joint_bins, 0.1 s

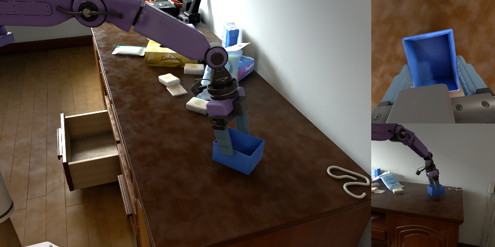R joints -11 -15 86 32 -11 47 40, 686 258 807, 30 -1 -95, -12 -99 -3, 77. Camera 880 -389 1317, -37 73 -57, 89 46 0

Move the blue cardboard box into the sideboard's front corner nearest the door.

136 121 120 146 126 118 129 204
